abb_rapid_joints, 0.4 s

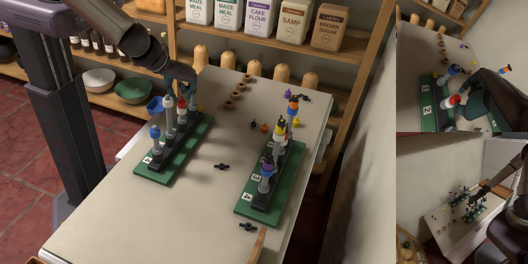R joints 58 65 44 118 -9 3 -80, 442 1 169, 2 2 -100, 60 80 3, 13, tips 15 27 124, 16 66 126, 7 43 73, -10 40 64, -21 39 58. Torso joints 930. Base. Camera 870 -681 739, -36 66 -66, 88 48 0
MoveAbsJ [57.6,65.2,44.3,118.5,-9.4,3.2,-79.6], vmax, fine, tool0;
g_MoveTo 13.2;
Set_thumb [15.0,26.7,124.2];
Set_index [15.5,66.2,125.9];
Set_middle [6.5,43.5,72.6];
Set_ring [-10.0,40.2,64.2];
Set_little [-21.1,38.9,58.3];
Set_torso [930.3];
Set_base [0.0,0.0,0.0];

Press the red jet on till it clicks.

MoveAbsJ [57.7,64.3,44.8,118.8,-9.1,3.8,-79.2], vmax, fine, tool0;
g_MoveTo 2.5;
Set_thumb [15.1,32.3,124.2];
Set_index [16.1,56.0,125.4];
Set_middle [6.5,43.7,74.6];
Set_ring [-10.0,40.3,66.0];
Set_little [-20.7,38.9,59.9];
Set_base [-0.2,0.0,0.0];
